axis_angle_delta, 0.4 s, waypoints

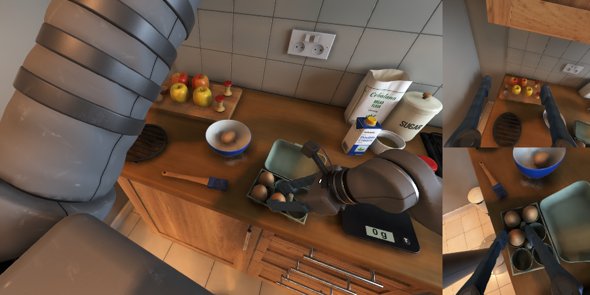R 394 29 954, 9 57 -81, 99 -16 0, 42. L 398 531 1342, 89 17 -42, 19 -98 0, 115. Camera 90 37 1426, 60 32 -73, 47 -88 0

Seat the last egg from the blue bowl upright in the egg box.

right position: -0.2 -0.9 3.3; rotation: 0.26 -0.96 0.12 0.1; gripper: 4.1
left position: 6.4 -6.1 -0.3; rotation: 0.71 -0.59 0.37 4.2; gripper: 5.0
